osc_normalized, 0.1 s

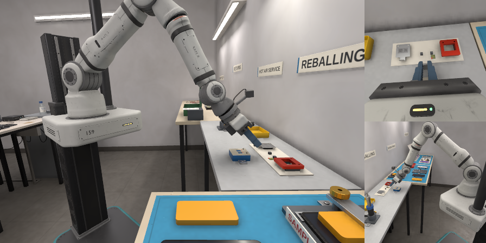R 652 305 854, 51 42 -75, 64 -77 0, 11. Camera 846 -276 1056, -66 72 -21, 75 67 -3

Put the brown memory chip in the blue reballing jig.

[-0.055, -0.072, -0.006, 0.000, 0.000, 0.000, 0.82]
